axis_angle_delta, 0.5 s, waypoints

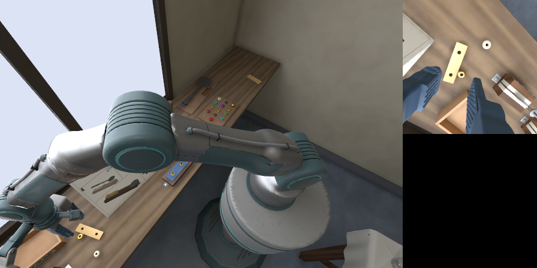R 458 543 159, -6 10 -99, -48 87 12, 39. Base. Camera 87 363 863, 35 -48 -81, -76 -65 5

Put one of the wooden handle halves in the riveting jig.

position: 0.0 -0.1 0.1
base: 0.2 2.0 0.0
